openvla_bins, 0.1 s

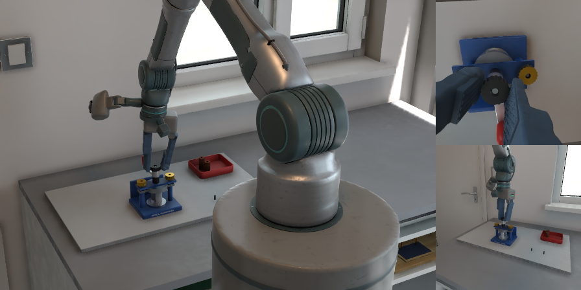R -174 53 1843, -10 91 41, -98 -3 -17, 26. Base. Camera 977, 1 -90 -43

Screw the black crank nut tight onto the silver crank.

129 127 130 128 168 147 47 128 128 128
